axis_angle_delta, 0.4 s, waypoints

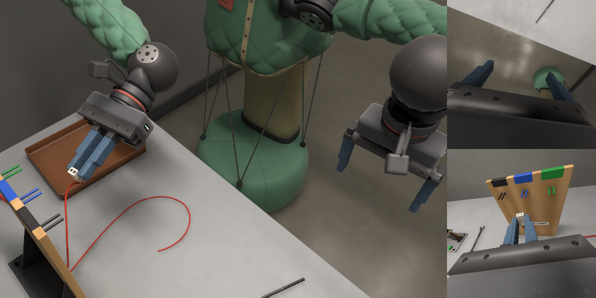R 895 266 229, 94 13 -33, 14 -99 0, 13. L 618 637 222, 0 0 -100, 0 -100 0, 110. Camera 1063 689 715, -52 -42 -74, -63 77 0

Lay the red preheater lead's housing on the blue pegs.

right position: 2.8 -0.2 3.9; rotation: 0.17 -0.98 0.05 13.1; gripper: 0.0
left position: 0.0 0.0 0.0; rotation: 0.65 -0.76 -0.04 0.1
